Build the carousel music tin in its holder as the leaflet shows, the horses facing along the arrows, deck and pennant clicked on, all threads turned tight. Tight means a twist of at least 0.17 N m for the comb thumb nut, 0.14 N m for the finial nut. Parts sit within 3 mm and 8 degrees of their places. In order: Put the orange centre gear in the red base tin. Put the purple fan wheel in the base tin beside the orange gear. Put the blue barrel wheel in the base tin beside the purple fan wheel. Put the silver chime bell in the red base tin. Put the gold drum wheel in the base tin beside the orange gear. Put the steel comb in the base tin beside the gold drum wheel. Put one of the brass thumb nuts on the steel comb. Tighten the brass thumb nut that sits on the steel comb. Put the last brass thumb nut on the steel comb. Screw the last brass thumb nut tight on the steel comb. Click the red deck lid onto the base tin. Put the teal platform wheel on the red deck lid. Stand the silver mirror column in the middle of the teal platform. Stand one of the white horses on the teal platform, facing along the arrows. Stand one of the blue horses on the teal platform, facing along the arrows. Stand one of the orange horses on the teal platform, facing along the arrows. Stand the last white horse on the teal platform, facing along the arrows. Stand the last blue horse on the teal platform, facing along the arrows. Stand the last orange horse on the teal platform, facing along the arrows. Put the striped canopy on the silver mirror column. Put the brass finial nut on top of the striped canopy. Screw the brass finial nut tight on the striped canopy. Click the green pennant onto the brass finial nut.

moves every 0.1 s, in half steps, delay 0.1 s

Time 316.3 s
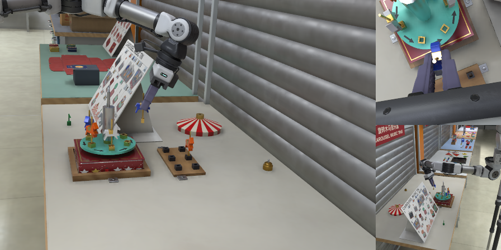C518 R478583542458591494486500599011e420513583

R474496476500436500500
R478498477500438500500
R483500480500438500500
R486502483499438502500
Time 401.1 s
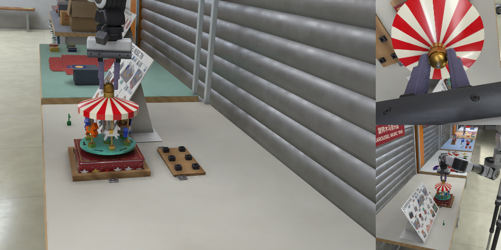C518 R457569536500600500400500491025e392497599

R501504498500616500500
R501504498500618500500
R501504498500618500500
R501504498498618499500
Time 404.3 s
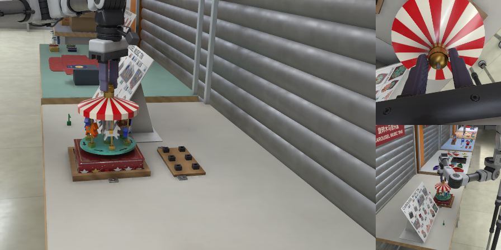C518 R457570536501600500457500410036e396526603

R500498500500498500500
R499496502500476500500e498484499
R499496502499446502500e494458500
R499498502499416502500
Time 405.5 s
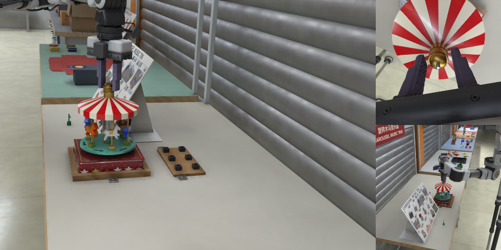C518 R457569536500600500591500459036e394513603

R500500500500386500500
R500500500500386500500e496484499
R500500500500388500500e500498500
R500500500500388500500
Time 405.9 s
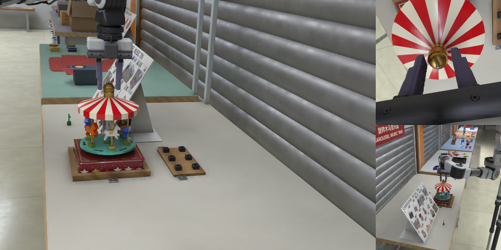C518 R457569536500600500594500535036e393509602

R500500500500388500500
R500500500500386500500
R500500500500386500500
R499500502500386500500e495476494
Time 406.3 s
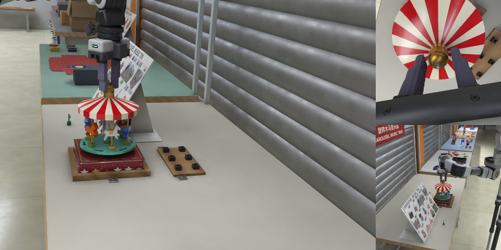C518 R457569536500600500542500591036e393505601

R499500502500388500500
R498500499500388500500
R500500500500386500500e498478491
R500500500500386500500e499492498
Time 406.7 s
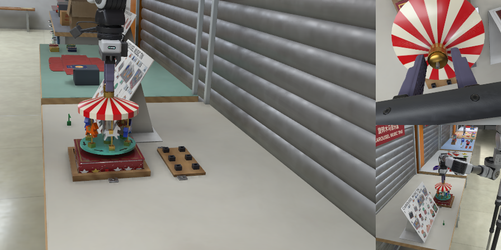C518 R457569536500600500457500590036e392499600

R500500500500386500500e503516503
R500500500500388500500e501510502
R500500500500388500500
R500500500502398501500e502502501
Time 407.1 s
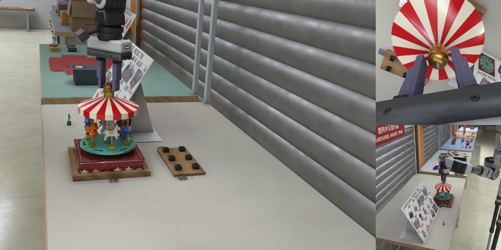C518 R457569536500600500410501543036e392501600

R500500500502412501464e503514505
R500502500500444500500
R502500501500474500500
hold
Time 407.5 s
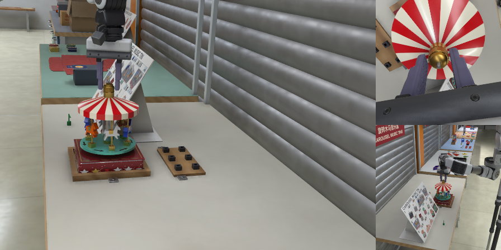C518 R457569536500600500400500492027e392501600

R500498500500502500500
R500500500500526500500
R500504500500554500500
R501504498500584500500
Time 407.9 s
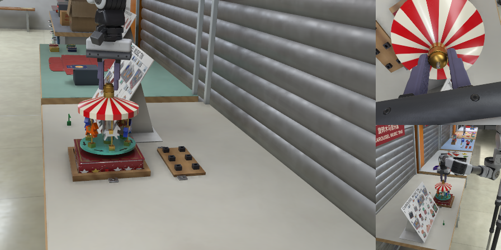C518 R457569536500600500400500502027e392501600

R501504498500602500500
R501504498500610500500
R500504500500612500500
R500504500500614500500
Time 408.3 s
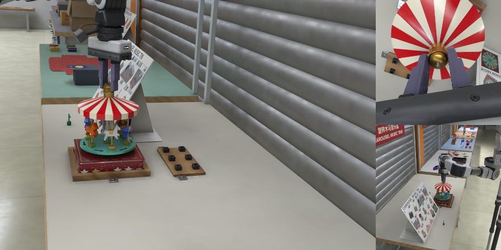C518 R457569536500600500424500565027e393506601

R500504500500614500500e505534506
R500504500500614500500
R500504500500614500500
R500504500500614500500
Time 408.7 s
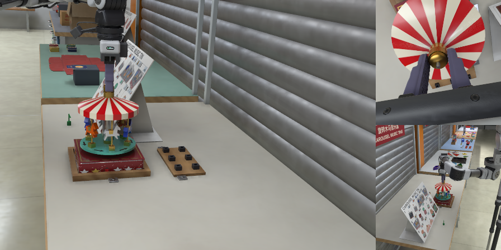C518 R457569536501600500491500600027e394511602

R500504500500612500500
R500504500500612500500
R500504500500614500500
R499504502500614500500
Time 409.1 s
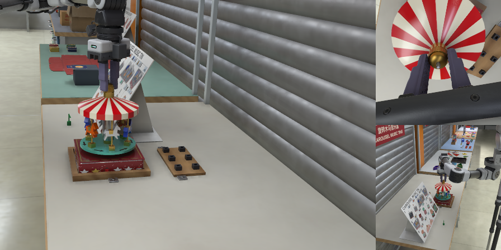C518 R457569536501600500563500578027e394515603

R499504502500614500500
R499504502500614500500
R499504502500614500500
R501504502500612500500
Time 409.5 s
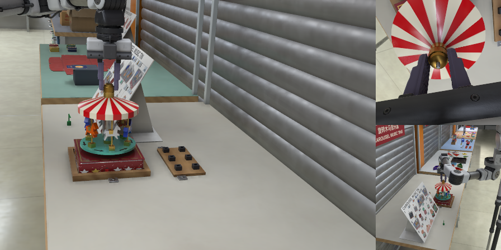C518 R457569536501600500599499511027e395519603

R501504502502612501500
R502502501502604501500
R501502498500592500500
R501502498500558500500
